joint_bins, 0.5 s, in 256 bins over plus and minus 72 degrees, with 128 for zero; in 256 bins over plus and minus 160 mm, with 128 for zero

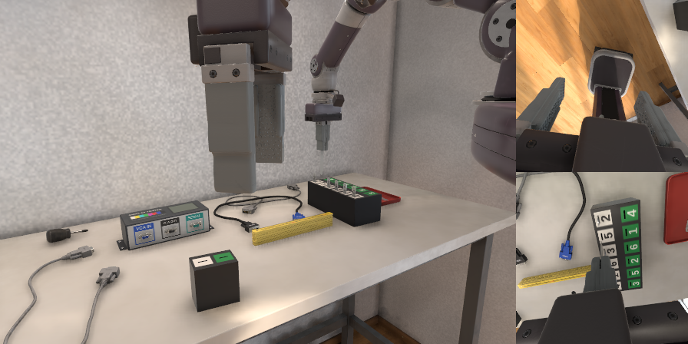R joints 50 51 9 73 1 46 -1, 384 -572 193, 1 0 -100, -76 -65 -1, 0. L joints -8 12 16 115 0 37 8, 388 142 292, 0 0 -100, 0 -100 0, 94. Torso joints 857. Base. Camera 314 406 346, 26 -94 -23, -97 -26 -3

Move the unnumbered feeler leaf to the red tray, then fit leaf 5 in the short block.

119 119 133 140 128 120 123 0 128 128 128 128 128 128 128 255 128 128 128 128
